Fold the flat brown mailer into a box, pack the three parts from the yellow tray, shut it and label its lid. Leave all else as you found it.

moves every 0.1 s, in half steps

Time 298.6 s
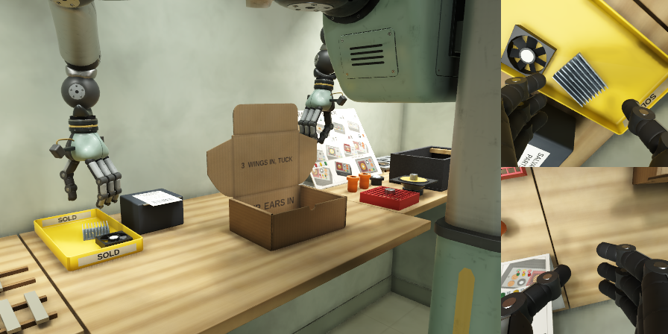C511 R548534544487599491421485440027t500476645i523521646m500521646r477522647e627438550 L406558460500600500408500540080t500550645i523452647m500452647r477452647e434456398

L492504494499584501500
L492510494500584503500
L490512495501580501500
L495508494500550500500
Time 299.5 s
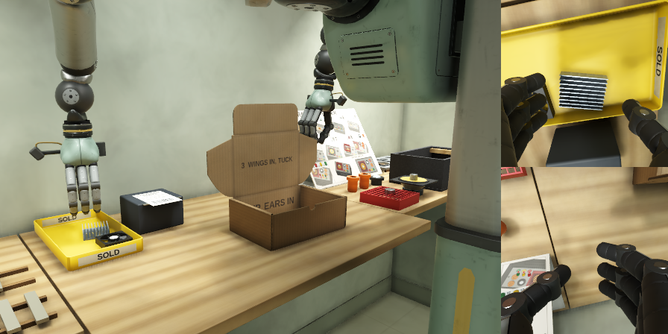C511 R548534544487599491421485440027t500476645i523521646m500521646r477522647e627438550 L404561459500600500455500589081t500550645i523452647m500452647r477452647e434455399

L510488502500430500500t500497500
L510486502500418500500t500488500i500506500m500506500r500506500
L510488502500418500500t500498500i500502500m500503500r500502500e500504503
L511492503500416500500t500494500i500504500m500504500r500504500
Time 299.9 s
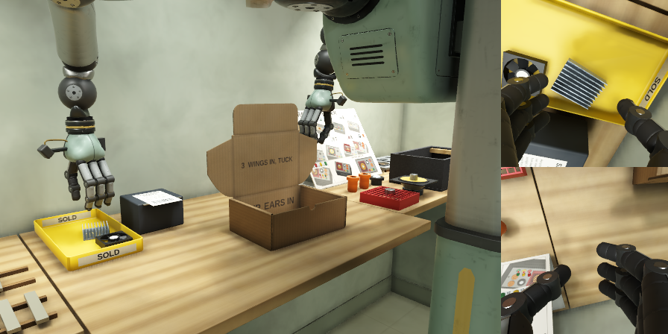C511 R548534544487599491421485440027t500476645i523521646m500521646r477522647e628439550 L405559460500600500415500552071t500544645i523455647m500455647r477455647e434456398

L511494503501416499500t500485498i500509499m500509499r500509499
L511498503501418499500t500503500i500500499m500499500r500499500
L513504502500416500500i500498500m500497500r500497500
L514510503500418500500r500495500
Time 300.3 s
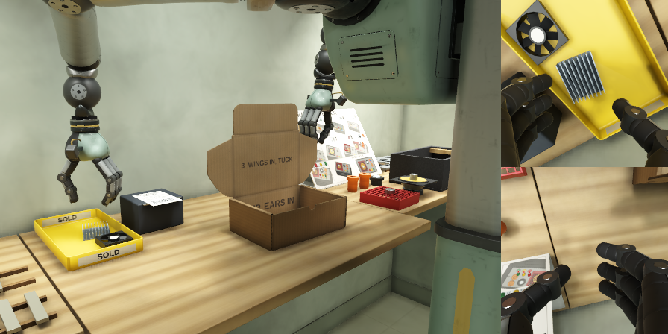C511 R548534544487599491421485440027t500476645i523521646m500521646r477522647e628439550 L407559461500600500400500499063t500539645i523459646m500458647r477458647e434459397

L511514503500424500500m500498500
L508510500500452500500i500499500
Li500499500
L503498500
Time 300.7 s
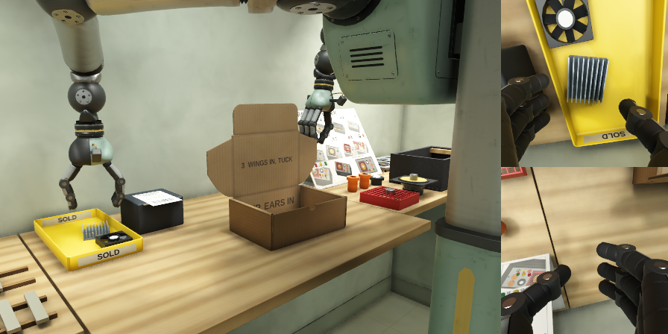C511 R548534544487599491421485440027t500476645i523521646m500521646r477522647e628439550 L409561461500600500410500456074t500546645i523456647m500455647r477455646e434462397

L503496500500500500500
hold
L501498499
L501498499500506500500t500502500i500498500m500498500r500498500
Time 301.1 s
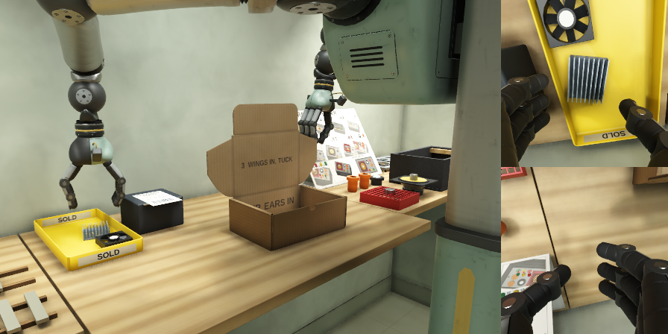C511 R548534544487599491421485440027t500476645i523521646m500521646r477522647e628439550 L409561461500600500410500456074t500547645i523455647m500455647r477455646e434462397

L497492497500534500500t500504500i500496500m500496500r500497500e501488507
L494486497500566500500e500480508
L495486494500582500500r500498500e498482507
L496488496500586500500e501486507
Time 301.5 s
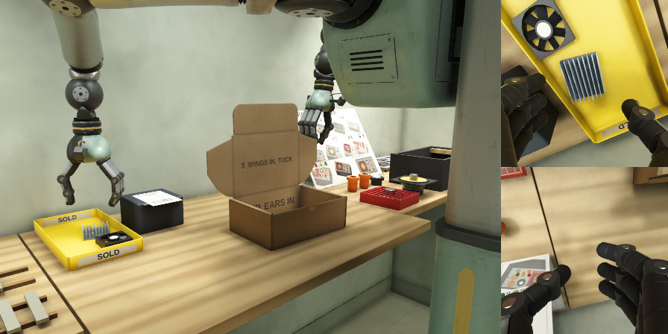C511 R548534544487599491421485440027t500476645i523521646m500521646r477522647e628439550 L408559461500600500400500496080t500550645i523452647m500452647r477452646e434459397

L494492497501584501500e501482507
L495498494500584500500
L492498494499584501500
L492504494499582501500
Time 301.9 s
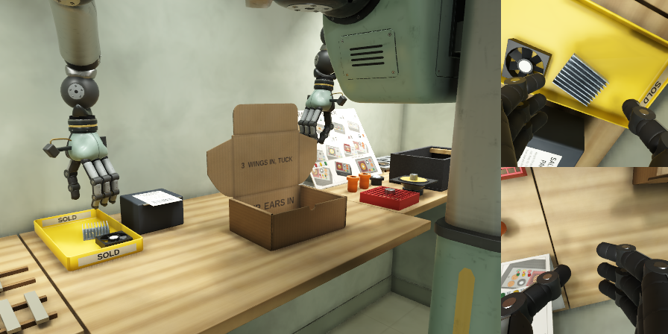C511 R548534544487599491421485440027t500476645i523521646m500521646r477522647e628439550 L406559460500600500417500556081t500550645i523452647m500452647r477452646e434455398

L489510494500584500500
L490512495500578500500
L496508496501550501500
L500502497501518501500
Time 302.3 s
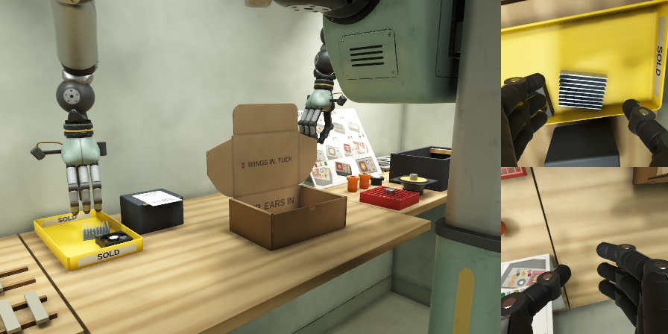C511 R548534544487599491421485440027t500476645i523521646m500521646r477522647e628439550 L404561459500600500456500590081t500550645i523452647m500452647r477452646e434454399

hold
L501498499
L501496499500494500500t500497500i500502500m500502500r500502500
L506492500500466500500i500501500m500501500r500501500
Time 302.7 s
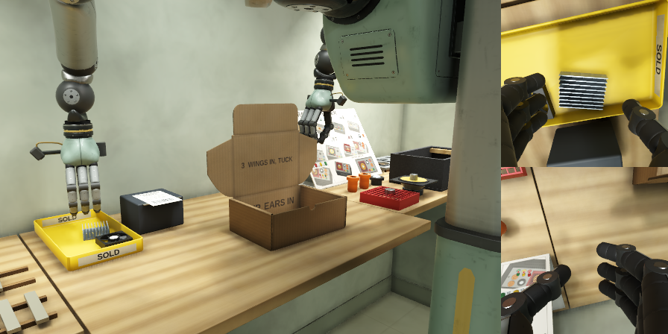C511 R548534544487599491421485440027t500476645i523521646m500521646r477522647e628439550 L404561459500600500457500590081t500550645i523452647m500452647r477452646e434455399

L508488500500434500500t500489499i500505500m500505500r500505500
L510488502500418500500t500498500i500502500m500503500r500502500
L510488502500416500500t500494500i500504500m500504500r500504500
L510490502501416499500t500503500i500501500m500501500r500500501e499504501
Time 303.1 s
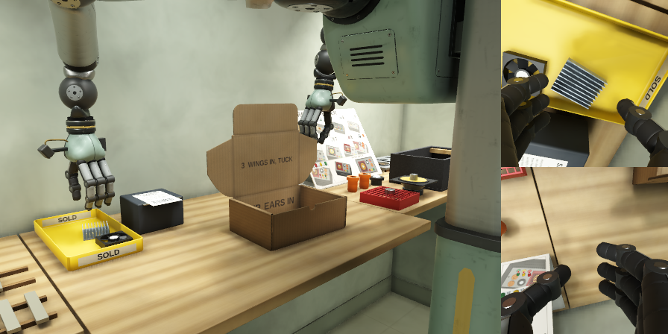C511 R548534544487599491421485440027t500476645i523521646m500521646r477522647e628439550 L405559460500600500419500559072t500544645i523455647m500455647r477455646e434457398

L510496502501418499500m500499500r500499500
L511500503500416500500i500499500m500499500r500499500
L513504502500416500500
L513510502500416500500
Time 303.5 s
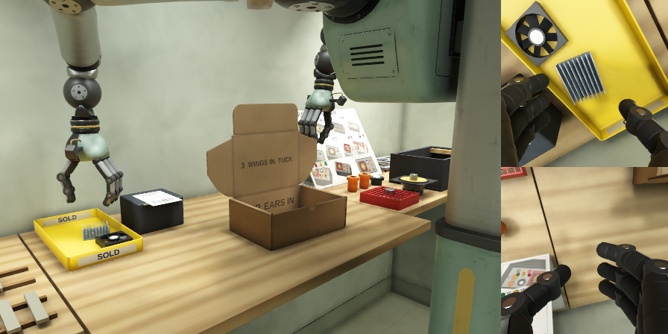C511 R548534544487599491421485440027t500476645i523521646m500521646r477522647e627438550 L408559461500600500400500493073t500546645i523455647m500455647r477455647e434459397

L513512502500422500500
L510510502500450500500
hold
hold
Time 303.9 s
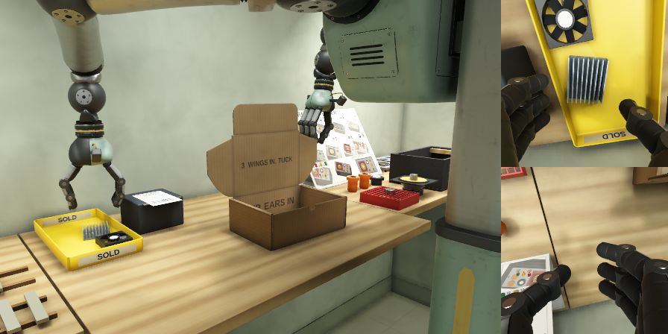C511 R548534544487599491421485440027t500476645i523521646m500521646r477522647e627438550 L409561461500600500410500457074t500546645i523455647m500455647r477455647e434462397

hold
L499492496500534500500t500503500i500497500m500496500r500497500
L496486496500568500500t500504500i500496500
L493484495500584500500i500497500r500497500e501476507
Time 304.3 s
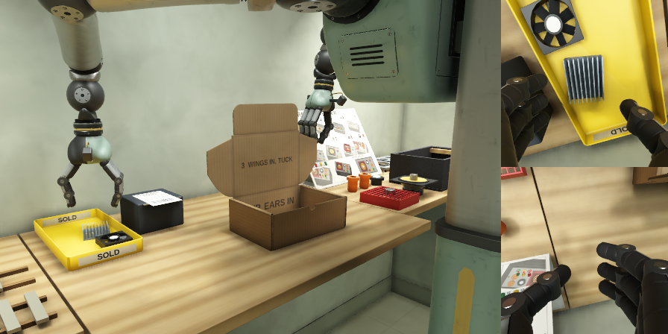C511 R548534544487599491421485440027t500476645i523521646m500521646r477522647e627438550 L408560461500600500402500480078t500548645i523453647m500453647r477453647e434460397

L493488495500584500500t500502500
L494490497500582500500
L496494496500584500500
L493500495501584501500
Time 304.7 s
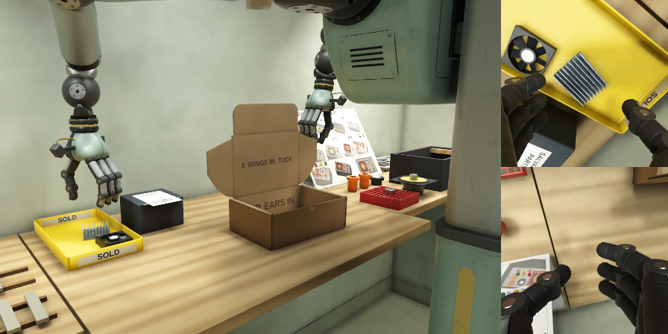C511 R548534544487599491421485440027t500476645i523521646m500521646r477522647e628439550 L407558460500600500406500534080t500550645i523452647m500452647r477452647e434456397

L490506495500584500500
L490510495499582501500
L490512495500578503500
L496508496500548500500e499496511
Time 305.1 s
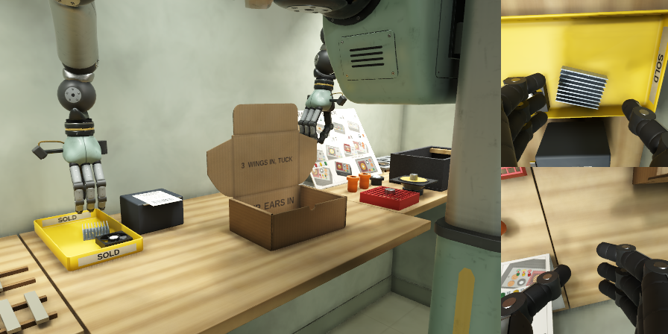C511 R548534544487599491421485440027t500476645i523521646m500521646r477522647e628439550 L404561459500600500449500586080t500550645i523452647m500452647r477452647e434455399

L500502497500518500500e501492513
L501498499
hold
L501498499500492500500t500498500i500502500m500502500r500502500
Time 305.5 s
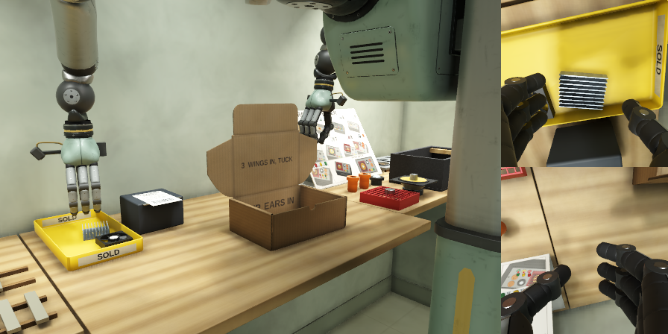C511 R548534544487599491421484440027t500476645i523521646m500521646r477522647e627438550 L404561459500600500456500590080t500550645i523452647m500452647r477452647e434454400

L506492500500464500500t500497500i500501500m500501500r500501500
L508488500500434500500t500490500i500505500m500505500r500505500
L508486500500420500500t500498500i500502500m500502500r500502500
L510488502501416499500t500494500i500504500m500504500r500504500
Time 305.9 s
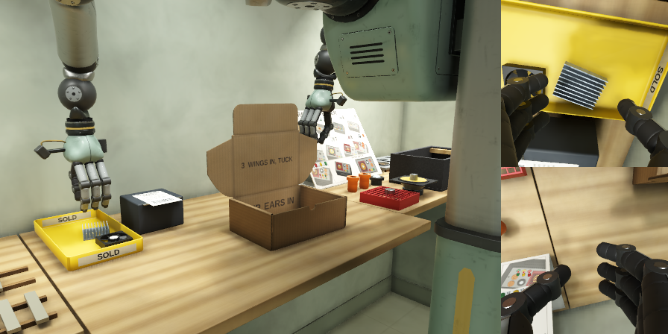C511 R548534544487599491421485440027t500476645i523521646m500521646r477522647e627438550 L405559460500600500424500565072t500544645i523455647m500455647r477455647e434455399

L510492502501416499500t500503500i500499500m500501500r500500499
L510496502500418500500t500502500i500499500r500499500
L511498503500418500500i500499500m500499500r500499500
L513504502500416500500
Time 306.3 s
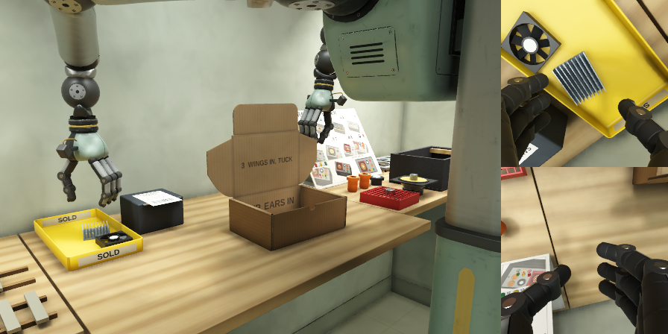C511 R548534544487599491421485440027t500476645i523521646m500521646r477522647e627438550 L407558460500600500400500508072t500546645i523455647m500456647r477455646e434458397

L513510502500418500500
L513512502500422500500e503514506
L508508500500452500500e501508507
Le501502507
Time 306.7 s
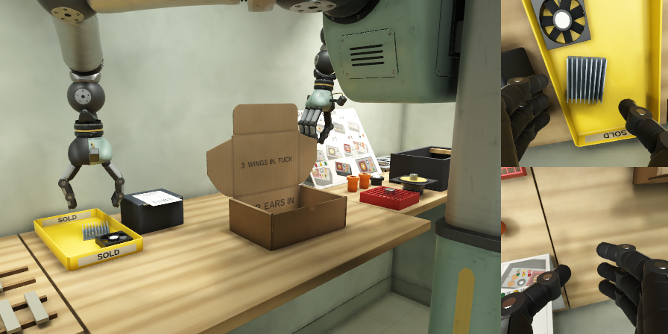C511 R548534544487599491421485440027t500476645i523521646m500521646r477522647e628439550 L409561461500600500409500458073t500546645i523455647m500455647r477455646e434461397

hold
hold
L499494499500534500500t500502500i500499500m500498500r500499500
L494488497500570500500t500504500i500497500m500496500r500497500
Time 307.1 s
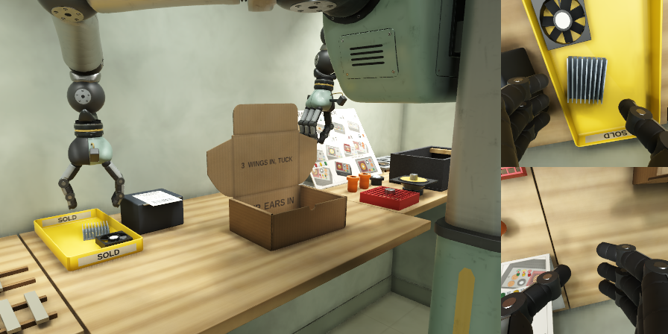C511 R548534544487599491421485440027t500476645i523521646m500521646r477522647e628439550 L409561461500600500406500466074t500546645i523455647m500455647r477455646e434461397

L493486495501584501500
L493488495501582501500m500498500
L494490497500584500500
L494494497499584501500i500499500r500499500e499480514
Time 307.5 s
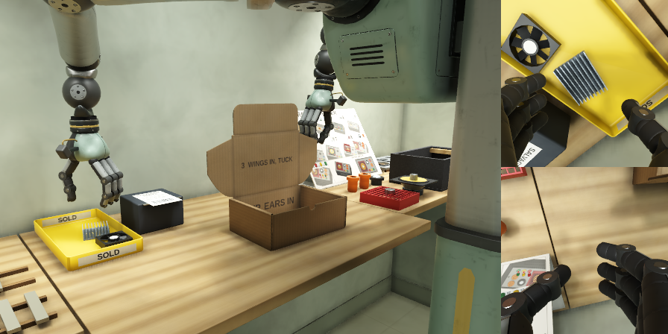C511 R548534544487599491421485440027t500476645i523521646m500521646r477522647e628439550 L407558460500600500404500528080t500549645i523452647m500452647r477452646e434458397

L493500495499584501500
L490504495500584500500
L490510495500584500500
L490512495501578501500
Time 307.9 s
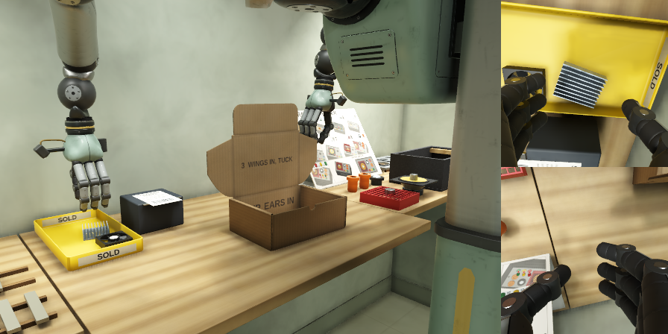C511 R548534544487599491421485440027t500476645i523521646m500521646r477522647e628439550 L405560460500600500438500579080t500550645i523452647m500452647r477452646e434455399

L496508496500550500500
hold
hold
hold
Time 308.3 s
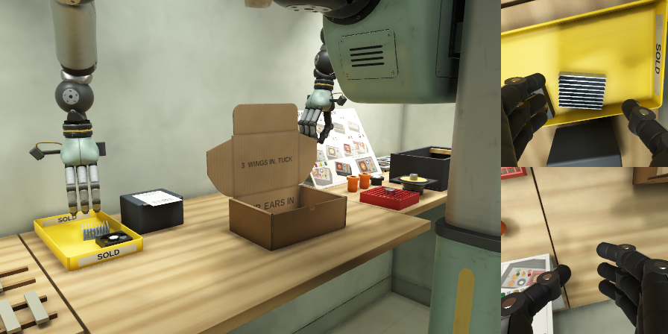C511 R548534544487599491421485440027t500476645i523521646m500521646r477522647e628439550 L404561459501600500457500590080t500550645i523452647m500452647r477452646e434455400

hold
L506494500500464500500t500498500i500502500m500502500r500502500
L508488500500430500500t500497500i500501500m500501500
L508486500500416500500t500489500i500505500m500505500r500506500
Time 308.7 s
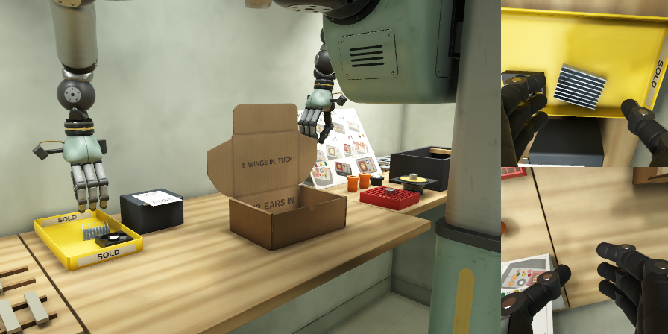C511 R548534544487599491421485440027t500476645i523521646m500521646r477522647e628439550 L405560460501600500430500571078t500548645i523453647m500453647r477453646e434456399

L511488501500414500500t500498500i500502500m500502500r500502500e500506500
L511492501500416500500t500493500i500505500m500505500r500504500e499508501
L510494502500416500500t500503500i500500499m500501500r500499500e498510504
L510500502500414500500i500499500m500499500e500512506
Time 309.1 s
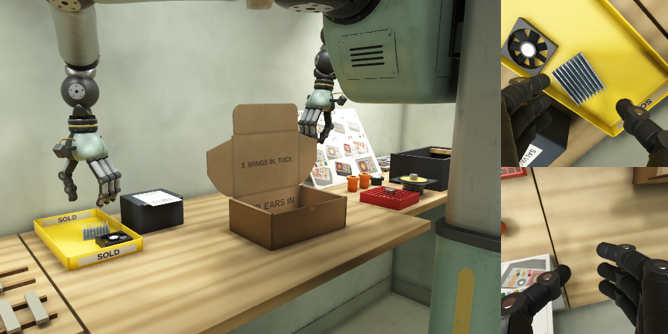C511 R548534544487599491421485440027t500476645i523521646m500521646r477522647e628439550 L406558460500600500401500515070t500544645i523456646m500456647r477456646e434457397

L513504502500416500500i500498500
L514510503501416499500m500499500
L511512503500420500500
L508510500500450500500
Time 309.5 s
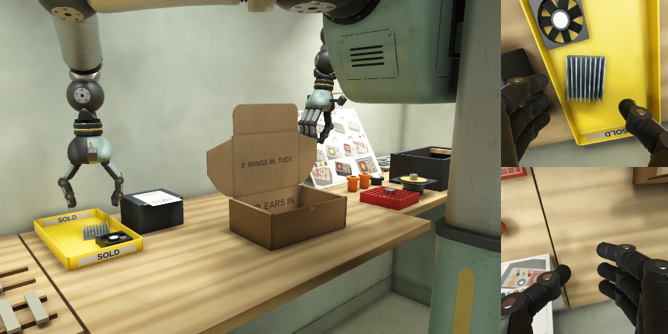C511 R548534544487599491421485440027t500476645i523521646m500521646r477522647e628439550 L409561461500600500409500458074t500546645i523455646m500455647r477455646e434461397

hold
hold
hold
hold
L499492499500536500500t500502500i500499500m500498500r500498500
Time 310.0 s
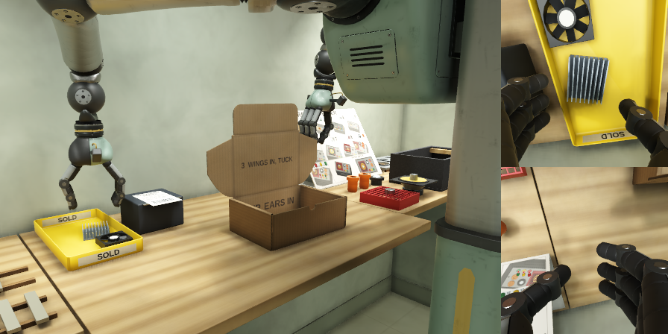C511 R548534544487599491421485440027t500476645i523521646m500521646r477522647e628439550 L409561461500600500411500455074t500546645i523455646m500455647r477455646e434462397

L496486496500570500500t500504500i500497500m500496500r500496500
L493486495500584500500r500497500
L495488494499584501500m500498500e501480510
L494490497500584503500e502482509
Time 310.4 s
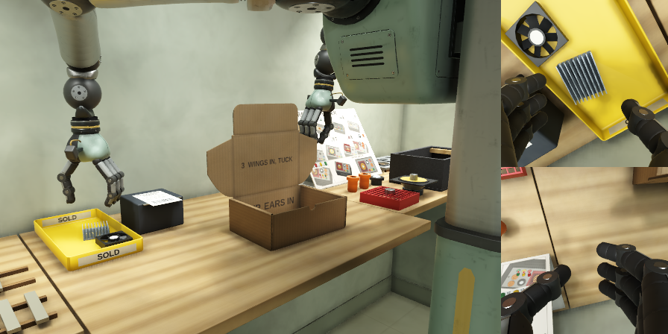C511 R548534544487599491421485440027t500476645i523521646m500521646r477522647e628439550 L408559461501600500400501503080t500549645i523453647m500452647r477452647e434458397

L494494497501586501500i500499500e501484507
L493500495500586500500
L490504495500586500500
L490512492499584501500
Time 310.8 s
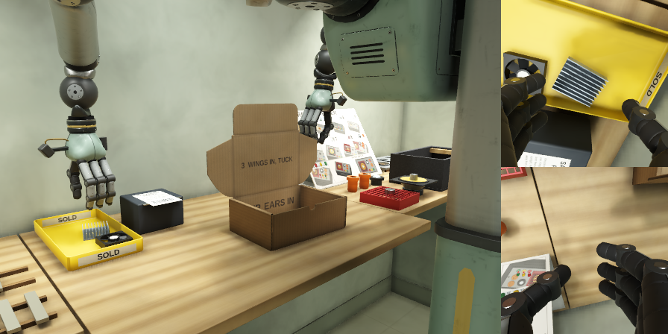C511 R548534544487599491421484440027t500476645i523521646m500521646r477522647e627438550 L405559460500600500426500568080t500550645i523452647m500452647r477452647e434455398

L492512494499580501500
L496508496500550500500
L499500499
hold
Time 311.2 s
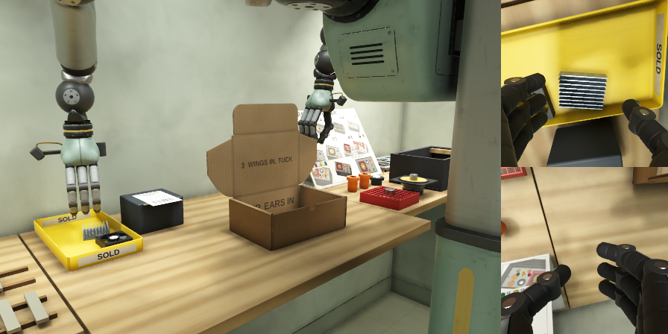C511 R548534544487599491421485440027t500476645i523521646m500521646r477522647e627438550 L404561459501600500457500590080t500550645i523452647m500452647r477452647e434455399

hold
L506492500500464500500t500498500i500502500m500502500r500502500
L508488500500430500500i500501500m500501500r500501500
L510486502500416500500t500489500i500506500m500505500r500506500
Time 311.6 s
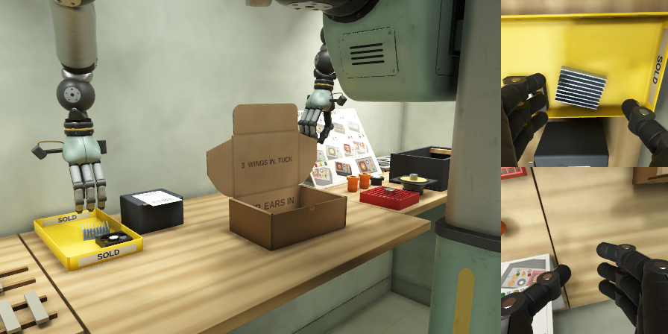C511 R548534544487599491421485440027t500476645i523521646m500521646r477522647e627438550 L405560460500600500436500576079t500549645i523453647m500453647r477453646e434456399

L511490501500416500500t500498500i500502500m500502500r500502500e499504501
L510492502500416500500t500493500i500504500m500504500r500504500
L510494502500416500500t500502500i500499500m500501500r500499500
L511500503500416500500m500499500
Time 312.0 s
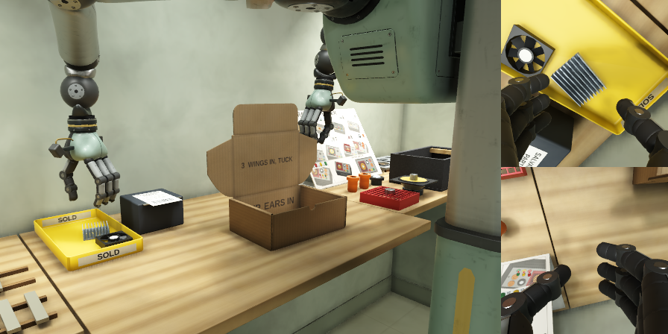C511 R548534544487599491421485440027t500476645i523521646m500521646r477522647e628439550 L406558460500600500403500524070t500544645i523456647m500456647r477456647e434457398

L513504502501414499500t500503500i500499500m500499500
L514510503501414499500
L513514502500422500500
L508510500500452500500
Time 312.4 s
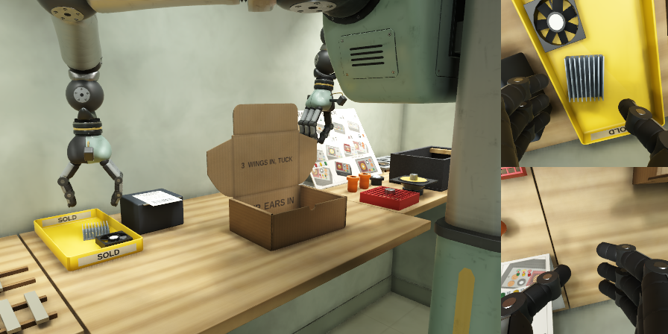C511 R548534544487599491421485440027t500476645i523521646m500521646r477522647e628439550 L408560461500600500405500469073t500546645i523455647m500455647r477455647e434462397

L504502499500482500500
hold
hold
L499492499500536500500t500502500i500498500m500498500r500498500
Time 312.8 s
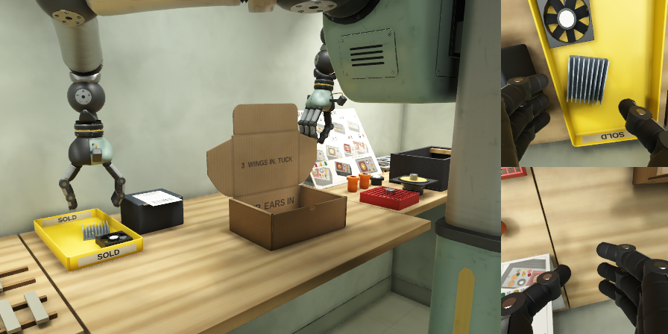C511 R548534544487599491421485440027t500476645i523521646m500521646r477522647e628439550 L409561461500600500411500455073t500546645i523455647m500455647r477455646e434462397

L494486497500572500500t500504500i500496500m500496500r500496500e501482507
L493484495501586501500i500497500r500497500e498476504
L495488494501584501500i500498500m500498500e500480503
L495492494499582501500
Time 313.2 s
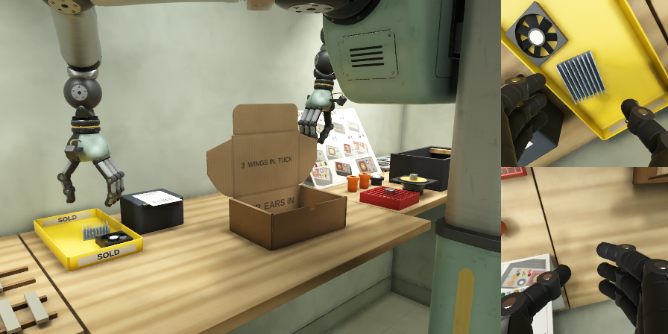C511 R548534544487599491421485440027t500476645i523521646m500521646r477522647e628439550 L407559461500600501401500511080t500549645i523452647m500452647r477452647e434458397

L495496494499584501500
L493500495500586500500
L490504495500584500500
L490508495499582501500
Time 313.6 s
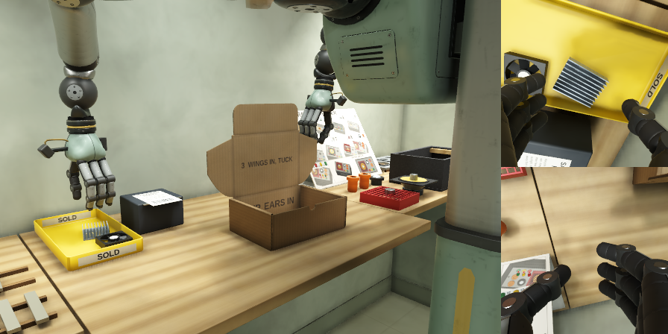C511 R548534544487599491421485440027t500476645i523521646m500521646r477522647e628439550 L405559460501600500426500567080t500550645i523452647m500452647r477452647e434456398

L490512495499578501500
L494508497500550500500
hold
L503498497501502501500
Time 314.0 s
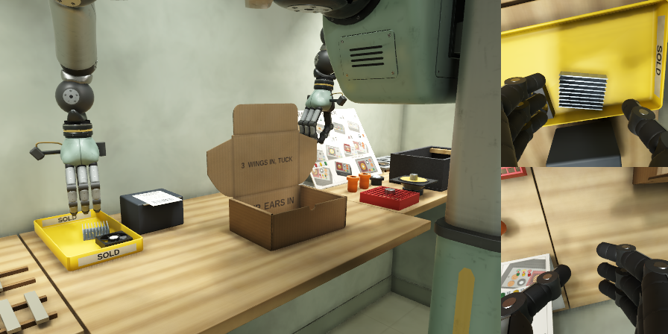C511 R548534544487599491421485440027t500476645i523521646m500521646r477522647e628439550 L404561459501600500456500590080t500550645i523452647m500452647r477452647e434455399

L503498497
hold
L501498499500494500500t500498500i500502500m500501500r500502500
L506492500500466500500t500497500i500501500r500501500e500496506
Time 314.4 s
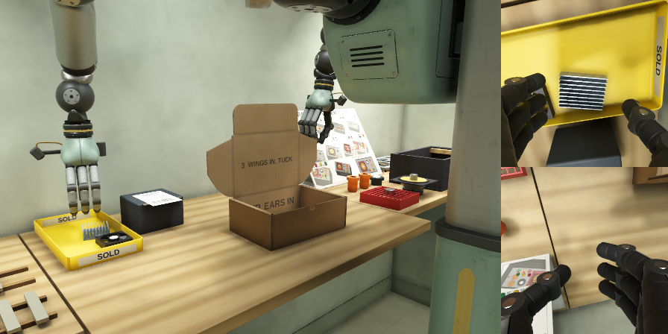C511 R548534544487599491421485440027t500476645i523521646m500521646r477522647e628439550 L404561459500600500455500589080t500549645i523452647m500452647r477452647e434455399

L508488500500434500500t500490499i500505500m500504500r500505500
L510486502501416499500t500498500i500502500m500503500r500502500
L511490501501414499500t500495500i500504500m500504500r500504500
L510492502500416500500t500503500i500499500m500501500r500499500
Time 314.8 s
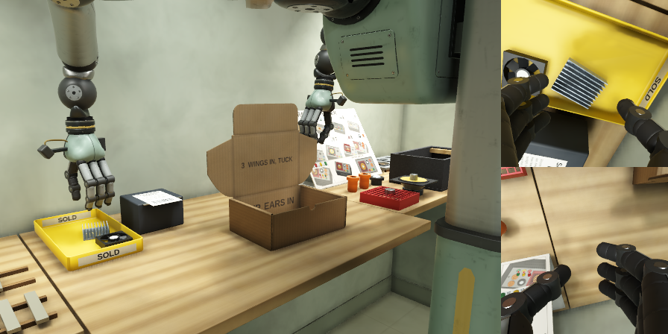C511 R548534544487599491421485440027t500476645i523521646m500521646r477522647e628439550 L405559460500600501414500552072t500544645i523455647m500455647r477455647e434456397

L510496502500416500500i500499500r500499500
L511498503500416500500i500499500m500499500r500499500
L513504502501416499500
L513510502501416499500
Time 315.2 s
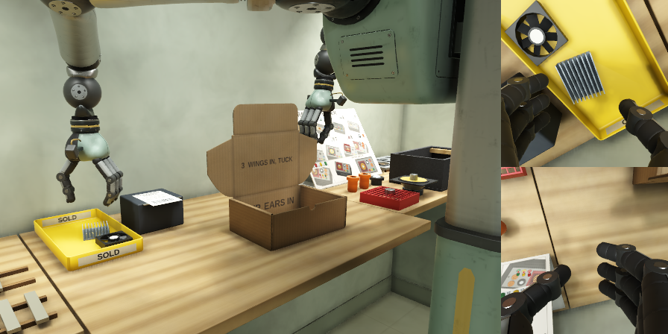C511 R548534544487599491421484440027t500476645i523521646m500521646r477522647e628439550 L407559461500600500400500492074t500546645i523455647m500455647r477455647e434460396

L513514502500420500500e501514510
L508508503500450500500
L504502502500482500500
L503498497
